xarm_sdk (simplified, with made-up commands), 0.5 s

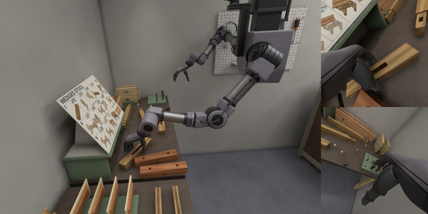R 466 -363 1027, 0 0 -100, 100 0 0, 96, tips 15 -12 123, 26 105 124, 5 106 125, -16 106 122, -40 102 103. L 646 366 836, 1 0 -100, -95 30 -1, 66, tips 15 -6 124, 24 -87 125, 5 -88 125, -14 -88 122, -37 -88 109. Base. Camera 341 1078 1416, 20 -89 -40, -98 -20 -5
right.set_servo_cartesian([466.1, -362.7, 1027.1, -180.0, 0.0, 90.0])
right.set_gripper_position(850)
right.move_thumb(15.0, -12.1, 123.1)
right.move_index(25.9, 105.4, 124.4)
right.move_middle(5.0, 106.3, 125.3)
right.move_ring(-16.1, 106.2, 121.7)
right.move_little(-39.7, 102.0, 103.2)
left.set_servo_cartesian([646.3, 365.8, 835.8, -179.6, 0.3, -107.3])
left.set_gripper_position(584)
left.move_thumb(15.1, -6.3, 124.5)
left.move_index(24.1, -86.9, 125.4)
left.move_middle(5.0, -87.6, 125.2)
left.move_ring(-14.4, -87.7, 121.6)
left.move_little(-36.6, -87.9, 109.1)
base.move(0.0, 0.0, 0.0)

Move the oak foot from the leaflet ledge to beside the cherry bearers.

right.set_servo_cartesian([466.2, -362.6, 1027.2, -180.0, 0.0, 90.0])
right.move_thumb(15.0, -12.0, 123.1)
left.set_servo_cartesian([645.6, 365.4, 822.7, -179.6, 0.3, -107.3])
left.set_gripper_position(561)
left.move_thumb(15.1, -8.3, 124.4)
left.move_index(24.1, -84.9, 125.4)
left.move_middle(5.0, -85.6, 125.2)
left.move_ring(-14.4, -85.7, 121.7)
left.move_little(-35.6, -84.9, 109.1)
base.move(0.2, 0.0, 0.0)
